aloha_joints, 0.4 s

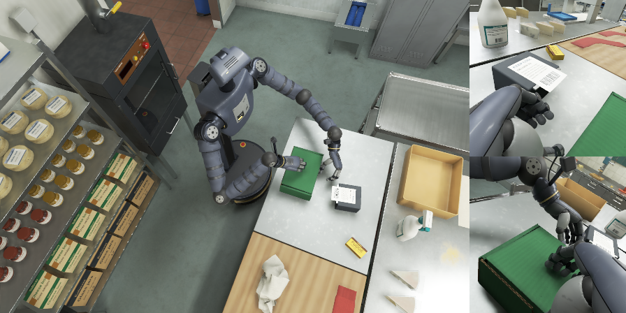R joints 38 37 -40 126 48 -77 37, 466 -60 106, -3 28 -96, 87 47 11, 75, tips 17 1 124, 21 89 126, 4 93 126, -12 89 121, -28 86 109. L joints 51 20 -48 74 73 -51 27, 636 -19 64, -21 -67 -71, -95 30 0, 37, tips 16 -20 125, 21 -72 125, 4 -72 125, -12 -73 122, -28 -75 110. Torso joints 693. Base. Camera 678 -675 1483, -32 32 -89, 83 55 -11
[0.894, 0.343, -0.833, 1.292, 1.282, -0.893, 0.472, 0.38, 0.016, -0.020, 0.125, 0.021, -0.072, 0.125, 0.004, -0.072, 0.125, -0.012, -0.073, 0.122, -0.028, -0.075, 0.110, 0.669, 0.641, -0.705, 2.203, 0.842, -1.339, 0.649, 0.78, 0.017, 0.001, 0.124, 0.021, 0.089, 0.126, 0.004, 0.093, 0.126, -0.012, 0.089, 0.121, -0.028, 0.086, 0.109, 0.693, 0.000, 0.000, 0.000]

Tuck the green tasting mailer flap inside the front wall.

[0.895, 0.341, -0.831, 1.284, 1.286, -0.893, 0.466, 0.37, 0.015, -0.022, 0.125, 0.021, -0.072, 0.125, 0.004, -0.072, 0.125, -0.012, -0.073, 0.122, -0.028, -0.075, 0.110, 0.679, 0.626, -0.725, 2.176, 0.861, -1.376, 0.657, 0.91, 0.015, -0.004, 0.124, 0.021, 0.097, 0.126, 0.005, 0.100, 0.125, -0.012, 0.103, 0.121, -0.027, 0.097, 0.106, 0.693, 0.000, 0.000, 0.000]
